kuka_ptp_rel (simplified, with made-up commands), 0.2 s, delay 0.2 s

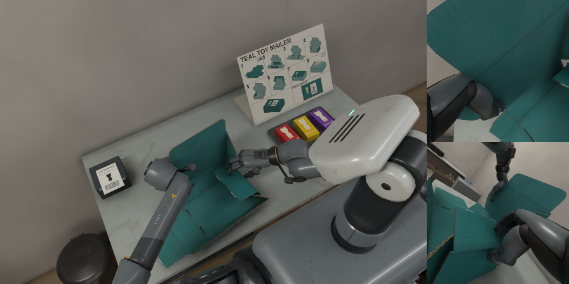R joints 17 56 -61 109 33 -3 9, 495 -69 90, 29 39 -88, 48 73 48, 47, tips 17 15 124, 26 79 125, 6 78 125, -13 40 67. L joints 23 47 -45 110 28 -62 53, 564 145 138, -7 -12 -99, -99 11 5, 2, tips 17 -32 122, 24 -51 123, 6 -50 123, -13 -48 121. Torso joints 748. Base. Camera -31 251 1074, 56 -25 -79, -48 -87 -7

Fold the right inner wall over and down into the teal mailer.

R: PTP_REL {A1 -4.00, A2 -3.57, A3 4.05, A4 0.11, A5 -3.49, A6 -2.48, A7 0.28}
R: GRIP(46.0)
L: PTP_REL {A1 2.17, A2 -1.69, A3 -0.43, A4 -2.92, A5 0.67, A6 0.07, A7 -0.70}
L: GRIP(0.0)
